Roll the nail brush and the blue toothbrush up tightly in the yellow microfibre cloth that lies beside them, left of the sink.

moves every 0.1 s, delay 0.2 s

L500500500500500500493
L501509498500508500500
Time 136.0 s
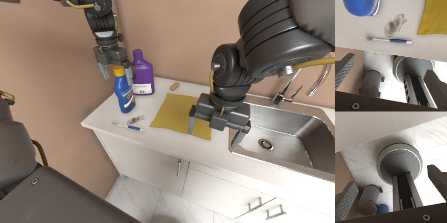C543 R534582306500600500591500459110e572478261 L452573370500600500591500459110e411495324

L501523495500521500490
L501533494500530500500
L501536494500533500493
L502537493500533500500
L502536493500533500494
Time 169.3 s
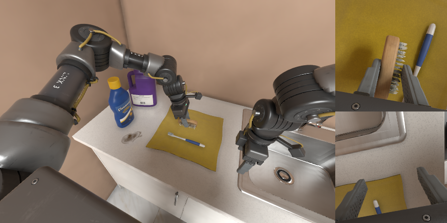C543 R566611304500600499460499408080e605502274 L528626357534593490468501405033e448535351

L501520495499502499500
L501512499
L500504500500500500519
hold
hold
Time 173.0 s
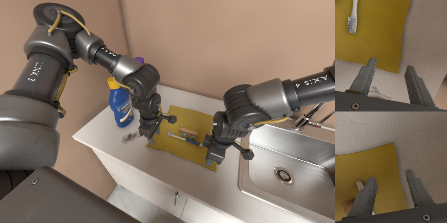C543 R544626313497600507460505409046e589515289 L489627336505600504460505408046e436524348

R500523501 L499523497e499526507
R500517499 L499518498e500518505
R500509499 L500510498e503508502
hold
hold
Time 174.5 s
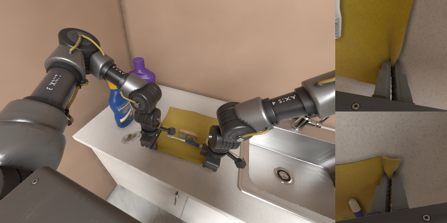C543 R544640313497600507460506409004e587526293 L488640335505600504461505408004e438537352

hold
R502487502497500501500 L500487503498500501500
R504472506495500502500 L501471508496500502500
R506464512496500503500 L505463515496500501500
R508466515498500503500 L508466519496500500500
R510472520499500503500 L510472525497500500500
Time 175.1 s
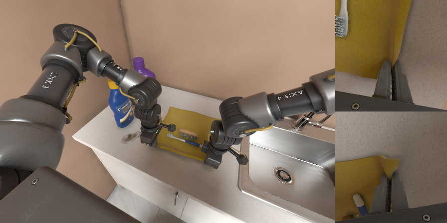C543 R545634314496600504460502408004e589522291 L488634336503600501461503408004e436533350

R512477524500500504500 L512477530498500499500e502484495
R513483528500500505500 L514484533498500499500
R514490528501500505500 L515489535498500499500
R514497529501500505500 L515496536498500498500
R514503529501500505500 L514503534498500498500
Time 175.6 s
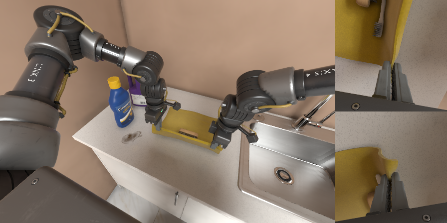C543 R550620325489599503460498408004e595515286 L494621349505600496460498408004e435524348

R513510527501500505500 L512511532498500498500
R512516524501500505500e511526506 L511516529498500498500
R510522519501501505500 L509521523498500499500
R508525515501501504500 L507524518499500499500
R505527509 L504527510
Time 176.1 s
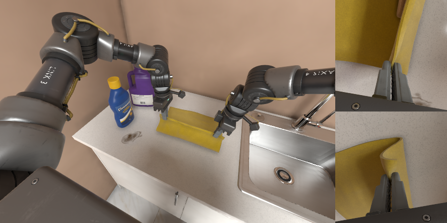C543 R556623339480598504461496408004e599523288 L501623366508599491460495408004e442529350

R502526504500500501526 L500527505500500500526
R501517500e502516503 L498517501
Re502508501
R501500499 L500500500
L501499499
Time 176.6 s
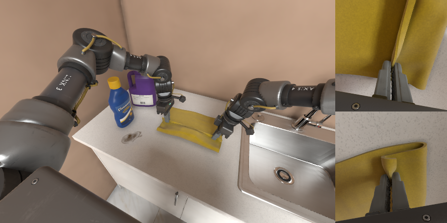C543 R558634344475597504460494408011e601535291 L503634371509599490460494409009e447538352

hold
hold
hold
hold
hold
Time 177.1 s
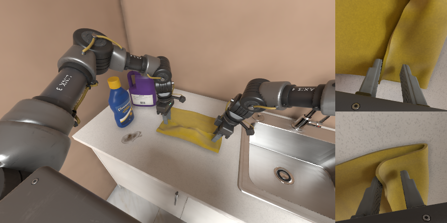C543 R558634344476597505460494409030e601535291 L503634371509599490460494409030e447538352

hold
hold
R500501500
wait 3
R504492509502500498505 L503492508503500499505e504491498
R506484515503500496510 L506484514505500499510e506486497
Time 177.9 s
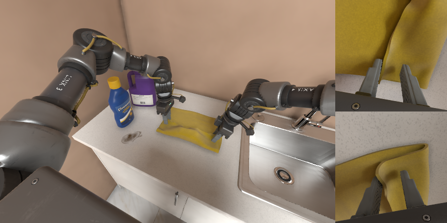C543 R558635344476597505460494408030e601535291 L503634371509599490460494409030e447538352

R502473506500500493500 L503473505504500502500
R494469490497500491510 L496469488502500504512
R487474476499500489500 L490474472505500503500
R484485468504500489500 L485486462509499501503
R483493465507500490500 L482494458511499499500
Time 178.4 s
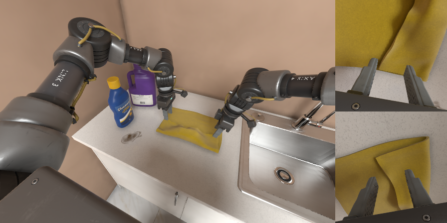C543 R559625345484599505460498408044e595527290 L503625372507600495460498408043e447530350

R486496468508500491500 L484496461511500498500
R491499479505500494500 L490498475e488493497
R497500492502500497503 L497499490502500499500e498495498
R500500500 L501501500500500500500
L501501501
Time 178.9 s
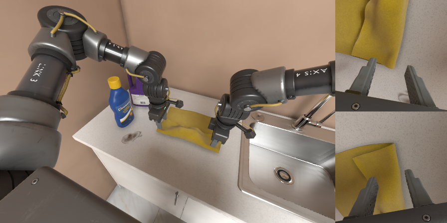C543 R552621331501599515461514409044e592517289 L497621355508599512461514409046e437524348

hold
hold
hold
hold
hold
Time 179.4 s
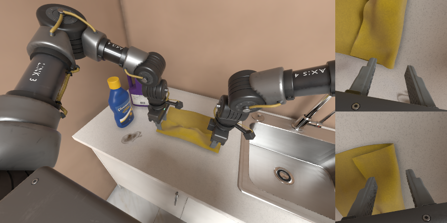C543 R552621330501599515461514409047e591517288 L496621354508599512461514409046e437524348

hold
hold
R500514500500500500492 L500514499500500500493
R501527501500500500488 L500527499500500500488
R501534503 L500534500
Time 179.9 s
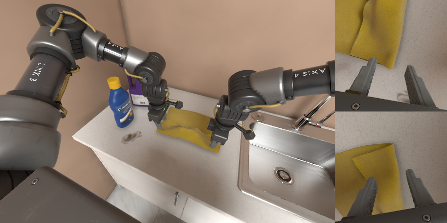C543 R552621330501599515461514409047e591517288 L496621354508599512461514409046e437524348

R501532503 L500532501
R501529501 L500529500
R500522499 L500523499
R500513499 L500513499
hold
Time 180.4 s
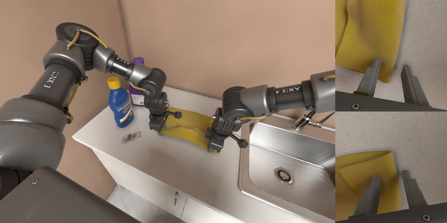C543 R552636331501599514461513409035e591528293 L496636354508599511461514409034e439535351

R500501500
hold
R500501500500500500465 L500501500500500500466
hold
hold
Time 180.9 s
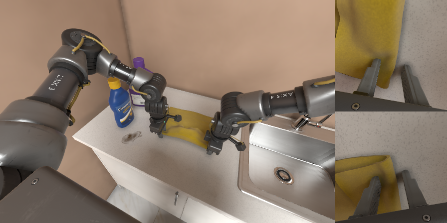C543 R552639331501599515461514409035e591531294 L496639354508599512461514409034e440538352

hold
hold
hold
hold
hold
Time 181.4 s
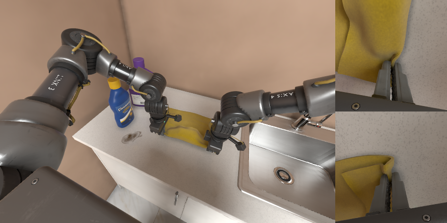C543 R552639332501599515461514409005e591531294 L497639354508599512461515409005e440537352

R494498484 L493497487e499494498
R489493470499500501500 L487492476499500501500
R490485472498500502500 L487484477497500501500
R496478485496500504500e508482492 L493478488495500502500
R504475501494500505500 L500476504492500502500
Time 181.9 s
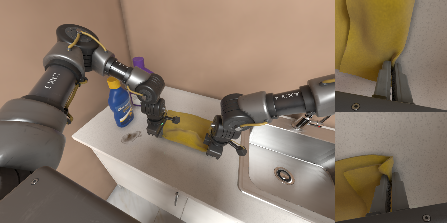C543 R549637324500599515461513409005e591529293 L493636348508599511460514409004e438535351

R509477514493500506500 L505477516491500502500
R513481523494500507500 L509480524492500502500
R514484527495500506500 L510484528494500501500
R515490528498500505500 L511490530496500500500
R515496529499500504500 L511496531497500499500
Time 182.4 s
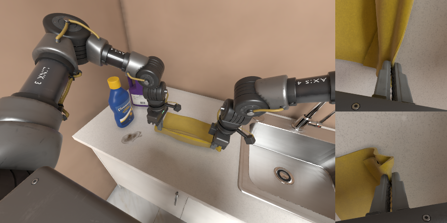C543 R552626328490599505460501408005e597523289 L495626353505600499460501408004e436528349

R515504530500500504500 L511504531498500499500e518504502
R515510530500500505500 L512510531498500499500
R514515527500500506500 L511516528498500499500
R513519523501500506500 L509519524498499499500
R509521516501501504500 L506521517498499499500
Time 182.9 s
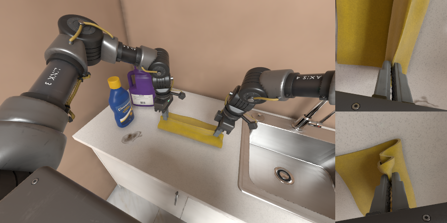C543 R559626343481598504460496408005e599527290 L502626368508599493460496409004e444529350

R506519509501501502525 L502519510499500500526
R504511503 L499513504
L499504502501500500500
R500499500
hold
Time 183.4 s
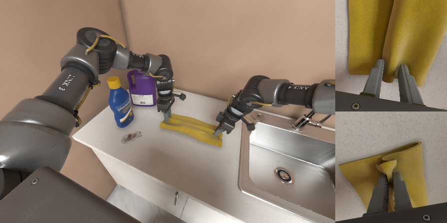C543 R562634349476597505460495409016e599537292 L504634375509599490460494409030e450537352

hold
hold
hold
hold
hold
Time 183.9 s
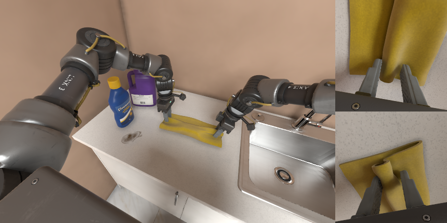C543 R562634350476597505460495409030e599537292 L504634375509599490460495408030e449537352

hold
R500488504500500498506 L503487502502500500506
R500475505501499494512 L504475503504500501512
R495467494501499490500 L500467492506500502500
R488469478501500488514 L492469476508500503506e486472493
R481480465505501486500 L485480463511500501500e475475493
R479492460509501486500 L484492458514500499500
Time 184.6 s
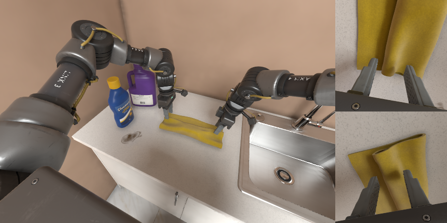C543 R561626350483598506460499408042e595529291 L504626374508600495460499408042e448531350

R486500472507500491500 L489500470510500498500
R495500490
hold
hold
R501501500
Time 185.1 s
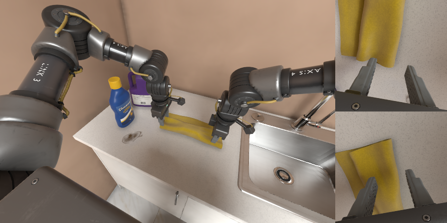C543 R554621337501599515461515409046e592519290 L499621361509599513461515409046e440524349

L499499498
hold
R499499499
hold
hold
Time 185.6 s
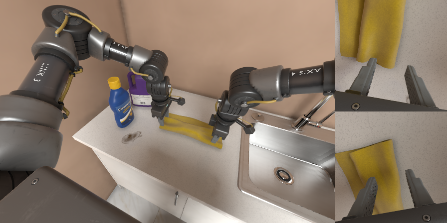C543 R554621336501599515461514409046e592519290 L499621360508599512460514409046e439524349

R500500499
hold
hold
R500514501500500500494e496507504 L500514500500500500493
R501527503500500500489 L500527500500500500488
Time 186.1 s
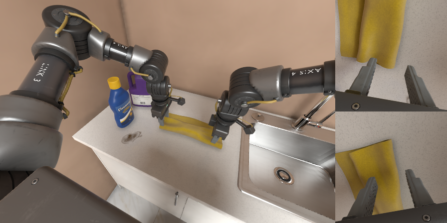C543 R554621336501599515461514409046e592519289 L499621360508599512460514409046e439524348

R501534503 L499534501
R502532503 L500532501
R501528501 L500528500
R500523500 L500523499
R500514499 L500513499
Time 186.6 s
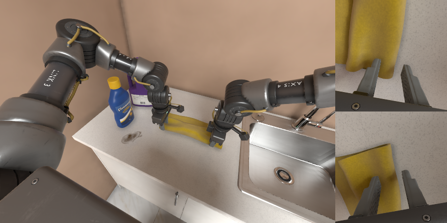C543 R554633337501599514461513409035e591527292 L499633360508599511460514409034e441533351

hold
hold
hold
R500502500499500500465 L499502500499500501466
hold
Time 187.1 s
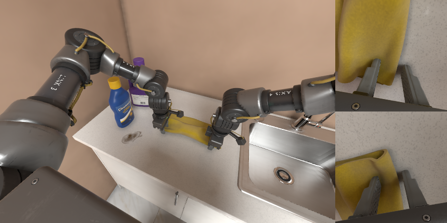C543 R554639337501599515461514409035e590532294 L499639361509599512460515409034e442537352

R500502499
hold
hold
hold
hold
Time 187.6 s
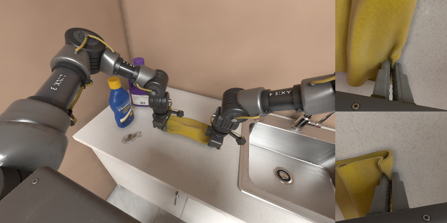C543 R554639337501599515461514409005e590532295 L499638361508599512460514409006e442537353

hold
R503492502498500502500 L500493505498500501500
R505481505496500503500 L501482509496500501500e500486497
R507474509495500504500 L503475513494500502500e503481496
R508474510495500505500 L504474514493500502500e506483496
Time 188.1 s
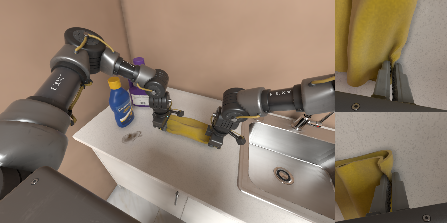C543 R555638337500599514461513409005e591531294 L499637361508599511460513409005e442536352

R509476514495500506500 L506476517493500502500
R510481518495500506500 L507480520494500501500
R512487523496500505500 L509487524495500501500
R513493526498500504500 L509493527496500500500
R513498527499500503500 L510499528
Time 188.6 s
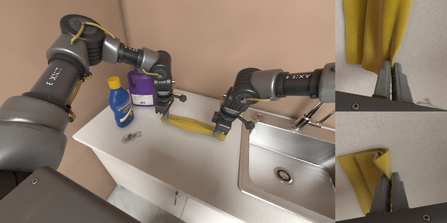C543 R558626344491599506460502408004e593526292 L502625369505600500460502408005e445529350

R513503527500500503500e493520508 L511502528499500499500
R513507526501500503500 L511506527499499499500
R513511525501501504500 L510510526498499499500e525520502
R512514524501501505500e489529508 L510514525498500499500
R511517522500500505500e487534509 L508518522498500499500
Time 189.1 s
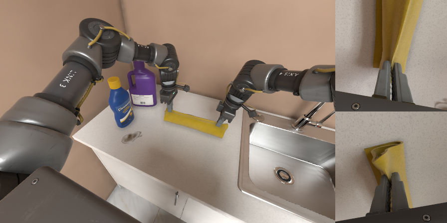C543 R565625357484599504460497408004e590533295 L507625382507600494460497408004e456532350

R508520516500500504500e487532508 L506519517498500499500
R506518510501500503500e491525505 L504519511e516523499
R504512504e496514502 L501512505e508516499
R502506501500501500526 L498506502501500501526
R501501500500501499500 L498500501
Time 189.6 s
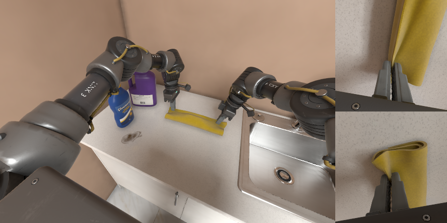C543 R569633367475597504461494408004e584548298 L512633392509599490460495409004e468544350

R501500499
L500499500500500500500
hold
hold
L500500499
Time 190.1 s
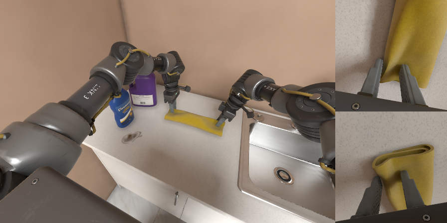C543 R569634367476597505460495409030e584549298 L511634393509599491460495409030e469546350

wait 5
R501500501
hold
hold
hold
R501487504501500497506 L502488503502500500507
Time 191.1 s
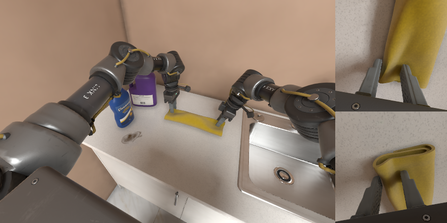C543 R569634367476597505460495409030e583550299 L512634392509599491460495409030e469546350

R501473506502500495516 L504474506504500500516
R499459501499499493500 L501459501503500502500
R497454491495499493525 L496453492501500505531
R493451484496500493500 L493451483501500505500
R490452478498500493520 L491452477502500503520
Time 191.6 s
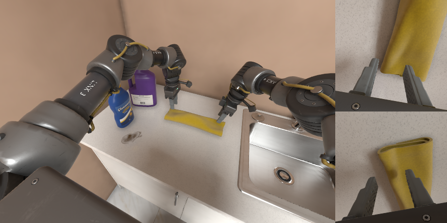C543 R570625368481598505460497408046e580543298 L512625394508599494460498408046e469539349

R488452474499500493500 L489453473503500502500e468459493
R487455473500500493500 L489456473503500501500e472458489
R492471482 L492472482502500501500e484472491
R497489492 L497489492
R501501500
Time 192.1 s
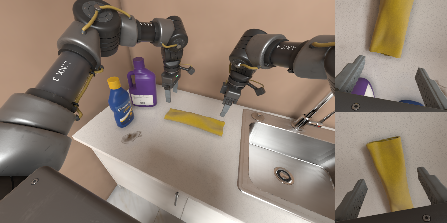C543 R565601358494600502460500408080e579520293 L508601383503600499460500408080e458519346

hold
hold
hold
hold
R499499498 L500498498
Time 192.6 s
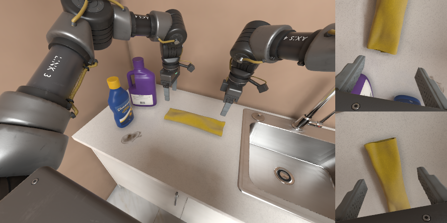C543 R564598356495600502460500408080e579517291 L507598381502600499460500408080e456516344

R499500499
L500500500
hold
hold
hold
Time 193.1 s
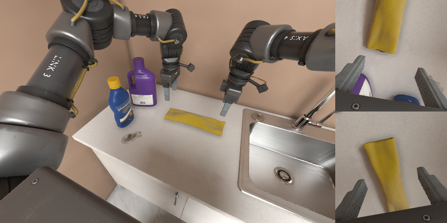C543 R564598356495600502460500408080e580517291 L507598381502600499460500408080e456516344

hold
hold
hold
hold
hold
